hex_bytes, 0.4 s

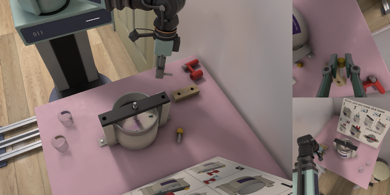R 60 586 486, -4 97 -23, 9 23 97, 17. Camera 1479, 2 84 55, 100 -3 0

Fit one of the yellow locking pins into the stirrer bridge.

7FD6E5711A56893555FFF
